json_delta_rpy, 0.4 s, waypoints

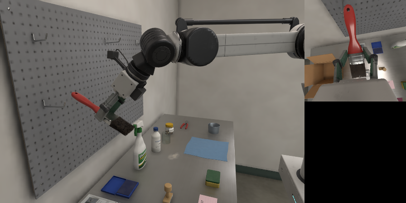R 779 449 1311, 65 0 -76, 0 -100 0, 50. Camera 448 927 1500, 34 -90 -26, -94 -35 -1

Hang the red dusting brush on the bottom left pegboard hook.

{"arm": {"position": {"x": 10.2, "y": 17.7, "z": -0.9}, "rotation": {"roll": -0.1, "pitch": -0.5, "yaw": 0.0}, "grip": 0.32}}
